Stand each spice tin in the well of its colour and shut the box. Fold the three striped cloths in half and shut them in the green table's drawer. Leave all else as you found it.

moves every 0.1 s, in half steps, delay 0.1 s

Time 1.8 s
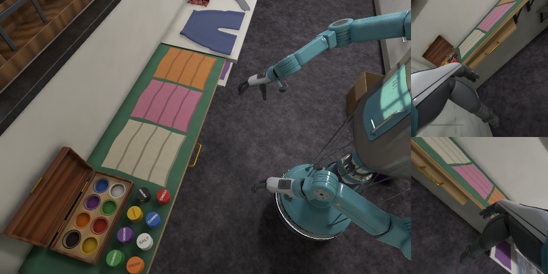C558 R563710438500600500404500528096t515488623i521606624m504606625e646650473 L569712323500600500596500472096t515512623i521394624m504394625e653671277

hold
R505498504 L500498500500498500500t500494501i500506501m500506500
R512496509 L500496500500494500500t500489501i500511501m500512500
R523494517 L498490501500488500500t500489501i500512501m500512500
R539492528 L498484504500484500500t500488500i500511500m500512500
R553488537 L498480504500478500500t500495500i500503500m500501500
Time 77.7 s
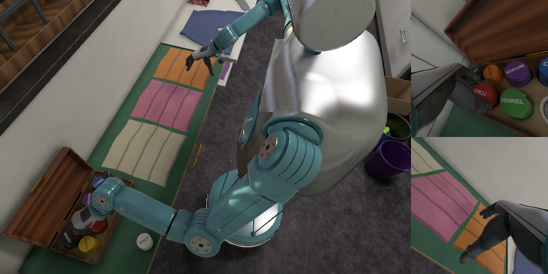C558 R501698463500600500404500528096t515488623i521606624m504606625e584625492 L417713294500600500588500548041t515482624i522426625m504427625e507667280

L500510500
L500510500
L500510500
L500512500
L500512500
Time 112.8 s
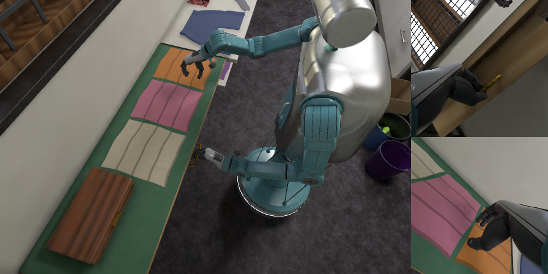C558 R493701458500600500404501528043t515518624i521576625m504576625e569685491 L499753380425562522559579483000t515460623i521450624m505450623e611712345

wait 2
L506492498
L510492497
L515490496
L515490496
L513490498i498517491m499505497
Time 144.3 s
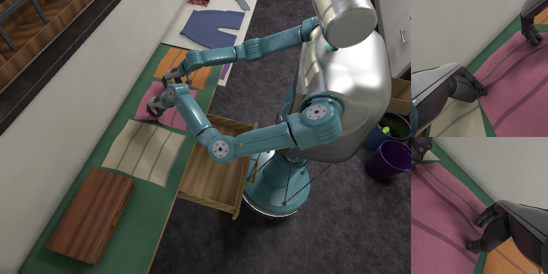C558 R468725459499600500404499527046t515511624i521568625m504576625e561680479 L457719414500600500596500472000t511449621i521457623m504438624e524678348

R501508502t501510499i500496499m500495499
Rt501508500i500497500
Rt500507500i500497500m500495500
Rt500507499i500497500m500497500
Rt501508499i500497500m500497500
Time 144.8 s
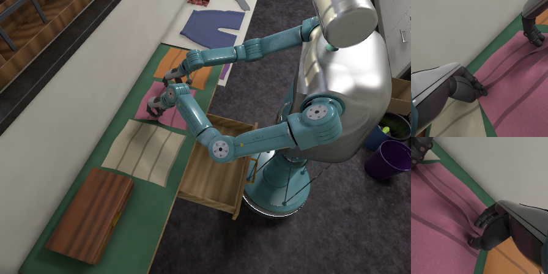C558 R469725459500600499404500527031t515520624i521561624m504570625e561680479 L457719414500600500596500472000t511449621i521457623m504438624e524678348

Rt501509499i500497500m500497500
Ri500497500m500497500
Rt501509499m500497500
Rt501509499i500497500
Rt501510499m500498500
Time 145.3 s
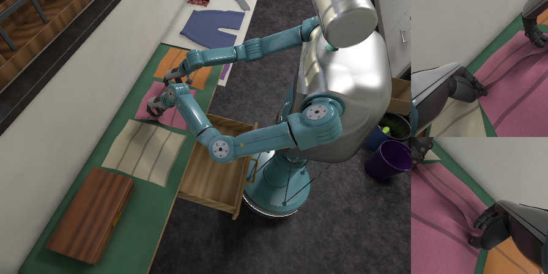C558 R469725459500600499404500527025t515522624i521557624m504566625e561680479 L457719414500600500596500472000t511449621i521457623m504438624e524678348

Rm500498500
Rt500507499
Rt500505499
Rt500504499
Rt500503500i500501501
R498508504500500500500t501508499i500498500m500498500
R498508504499500496500t501513497i500495498m500497499
R498508504500500493500t501517496i499492497m500495499
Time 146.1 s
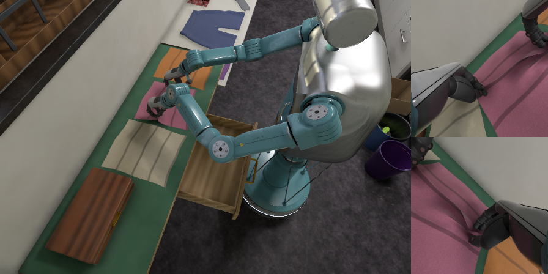C558 R469725459500600499404500527021t515524624i521555625m504563624e561680479 L457719414500600500596500472000t511449621i521457623m504438624e524678348

R498508501500500493500t501514497
R501506502i499494498m500497499
Rt501506499i500494499m500497500
Ri500493498m500497500
Rt501507498i500492498m500497500
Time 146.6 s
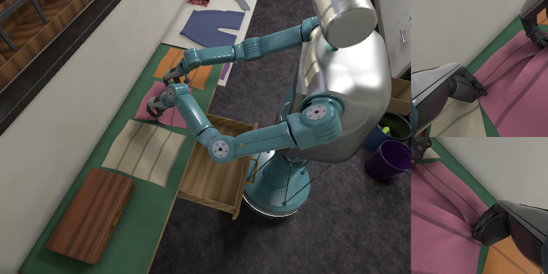C558 R468725459504600498404504527003t515537622i520551624m504558624e559678478 L457719414500600500596500472000t511449621i521457623m504438624e524678348

R503508500t501509497i500492497m500496499
hold
R503510500t501510497i499491497
Rm500497500
hold
Rt501511497i499491497
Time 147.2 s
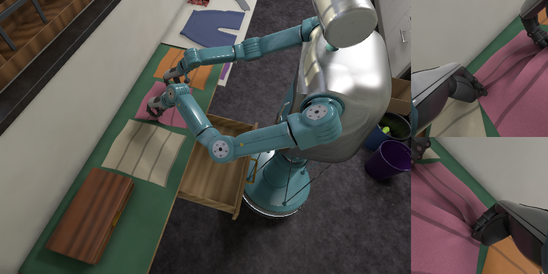C558 R468725459503600498404504527001t515536623i521550625m504554624e559678478 L457719414500600500596500472000t511449621i521457623m504438624e524678348

Rt501512497m500497499
Ri499490496
R503506500t502513496m500496499
R503500500t502514496
R503492500i499489496
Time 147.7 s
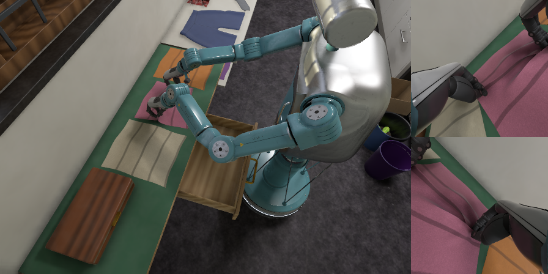C558 R468725459504600498404504527001t515536624i521550625m504553624e559678478 L457719414500600500596500472000t511449621i521457623m504438624e524678348

R504482502m501496498 L500498500
R503474500t501514495i499488495 L500492500
R500470500t502515495i499488495m500496499 L500488500
R500468500 L500482500
R502466499t501516495 L500476500
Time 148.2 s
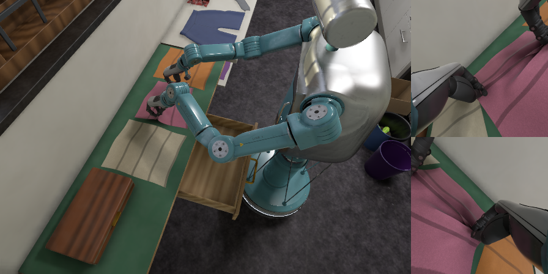C558 R469718459504600498404504527000t516535624i522549625m504551624e559677479 L457717414500600500596500472000t511449621i521457623m504438624e523677348

R502466499501500502500m500496499 L500470500
R500466500i497488495 L498468501
R501466502t502517495 L500466500
R502464499t502517494 L500464500
R502466499498500501500 L500464500
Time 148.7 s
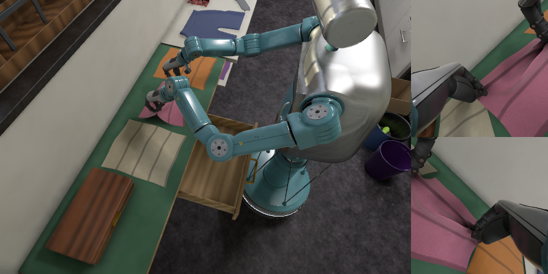C558 R469710459503600499404503527000t514536624i521549625m504550625e558675480 L457709414500600500596500472000t511449621i521457623m504438624e522675348

R502466499 L500464500
R503466500 L501466502
R502464499 L498464501
R502466499 L500466500
R502466499501500502500 L500466500
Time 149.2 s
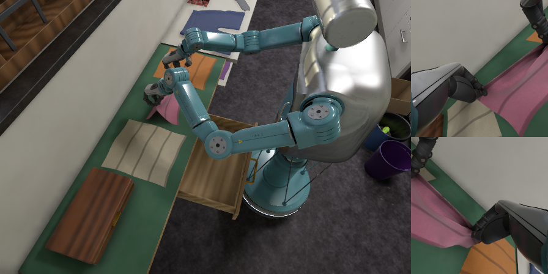C558 R470700459503600498404503527000t514536624i520549625m504550625e557672481 L457699414500600500596500472000t511449621i521457623m504438624e520671348

R500466500 L500464500
R500466500 L500464500
R502468499 L500468500
R502470499 L500470500e492480499
R502476499 L501476502
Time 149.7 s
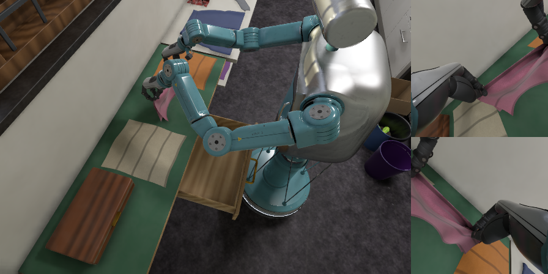C558 R470691458502600499404502527000t514536624i520549625m504550625e555669482 L457690414500600500596500472000t511449621i521457623m504438624e518667349

R500482500501500502500 L500482500
R500490500 L500490500
R500496500
hold
hold
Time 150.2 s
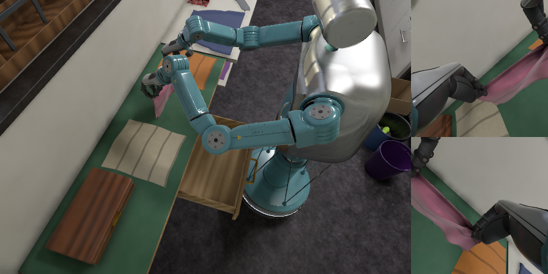C558 R470688458501600499404501527000t514536624i520549625m504550625e554667482 L457687414500600500596500472000t511449621i521457623m504438624e517664349

hold
hold
hold
hold
hold
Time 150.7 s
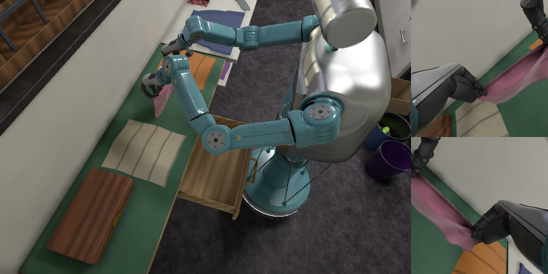C558 R470688458501600499404501527000t514536624i520549625m504550625e554667482 L457687414500600500596500472000t511449621i521457623m504438624e517664349

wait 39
R504500499 L504500499
R513500498 L512500496
R525500493e508510514 L524498492
R534500489e512514519 L536498491
R549498485e515514529 L549500485
R560498483500502500500e517508540 L560500483
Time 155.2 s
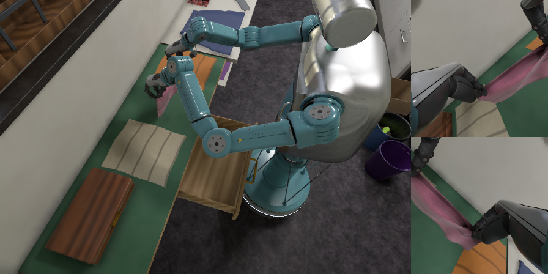C558 R475688457501600499404501527000t514536624i520549625m504550625e556669484 L462687413500600500596500472000t511449621i521457623m504438624e518666346

R564498482e517498545 L566498480
R566498480e514494542 L567498482
R565500483e515502529 L564500482
R564500482e513512518 L564500482
R566498480 L566498480
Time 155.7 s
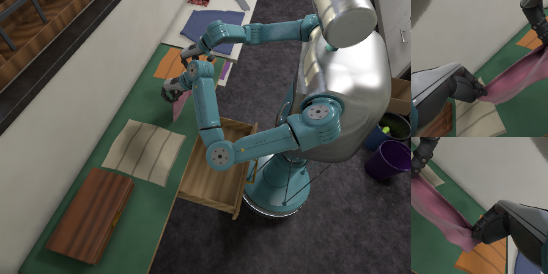C558 R493688452500600500404500528000t514536624i520549625m504550625e561671495 L480686407499600500596501472000t511449621i521457623m504438624e521672337

R564498482 L564498482
R552498486 L554498485
R542500489500500500500e506500508 L542500489e504494482
R528500491e501488512 L527500492e498484481
R516498495e497486510 L516498495e498486487
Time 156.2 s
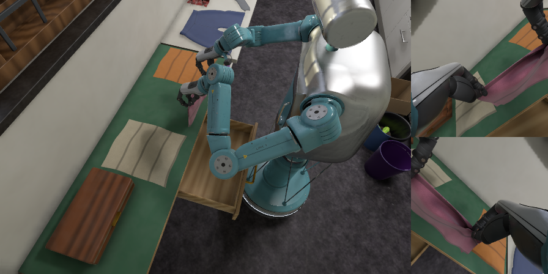C558 R507687448500600499404500528000t514536624i520549625m504550625e563674497 L494686403500600500596500472000t511449621i521457623m504438624e523673332

R506500498 L509500498e498494494
R502500499
hold
hold
hold
